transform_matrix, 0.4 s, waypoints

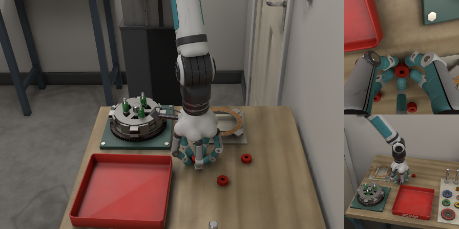R 613 152 865, 0 0 -100, -43 90 0, 30, tips 0 -23 146, 22 -8 146, 14 19 146, -13 18 146, -21 -7 146. Base. Camera 1372 173 1562, -80 -8 -59, -7 100 -5
matrix: -0.903 -0.430 -0.001 0.613 -0.430 0.903 0.003 0.152 0.000 0.003 -1.000 0.865; gripper: 0.030; thumb: 0.000 -0.023 0.146; index: 0.022 -0.008 0.146; middle: 0.014 0.019 0.146; ring: -0.013 0.018 0.146; little: -0.021 -0.007 0.146
base: 0.000 0.000 0.000

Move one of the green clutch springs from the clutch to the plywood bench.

matrix: -0.906 -0.423 0.001 0.613 -0.423 0.906 0.004 0.152 -0.003 0.003 -1.000 0.875; gripper: 0.027; thumb: 0.000 -0.020 0.146; index: 0.020 -0.006 0.147; middle: 0.012 0.016 0.146; ring: -0.012 0.016 0.146; little: -0.019 -0.006 0.146
